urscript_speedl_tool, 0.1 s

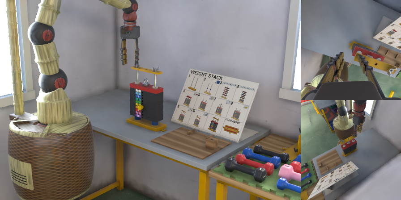R -98 515 2270, 1 100 0, 95 -1 -32, 50. Base. Camera 1562, 0 30 95, 100 -1 0

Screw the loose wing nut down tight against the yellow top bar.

speedl(in_tool([-0.010, 0.070, -0.001, 0.02, 0.01, -0.44]), a=5)
rq_move(158)
set_base([0.000, 0.000, 0.00])
